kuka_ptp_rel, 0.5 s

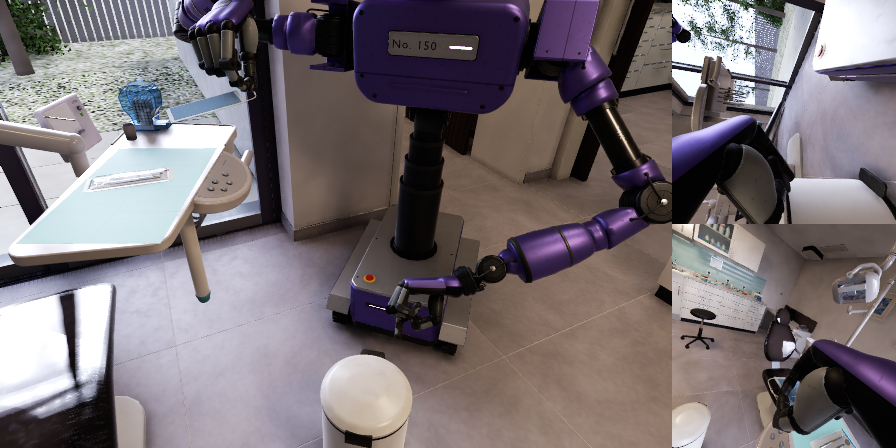R joints 107 82 -67 140 76 -70 64, 618 -371 1075, 25 24 -94, 96 3 26, 0, tips 29 74 196, 32 92 197, 11 77 116, -17 73 104, -37 71 94. L joints 37 42 -82 101 -9 -6 -3, 593 71 371, 66 -25 -71, 18 97 -18, 0, tips 36 -77 140, 30 -83 218, 10 -76 130, -17 -70 116, -39 -68 104. Torso joints 289. Camera 1483 196 1354, -78 -30 -55, -35 94 0

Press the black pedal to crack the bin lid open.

R: PTP_REL {A1 1.62, A2 -14.83, A3 -4.03, A4 1.68, A5 -9.65, A6 -6.17, A7 24.30}
R: SET_thumb({thumb_x 1.2, thumb_y 2.5, thumb_z -0.1})
R: SET_index({index_x 0.4, index_y -1.6, index_z -0.7})
R: SET_middle({middle_x 0.3, middle_y 0.6, middle_z -4.5})
R: SET_ring({ring_x -0.8, ring_y 1.3, ring_z -4.0})
R: SET_little({little_x -1.0, little_y 0.8, little_z -3.3})
L: PTP_REL {A1 0.08, A2 0.06, A3 -0.04, A4 0.13, A5 0.02, A6 -0.09, A7 0.01}
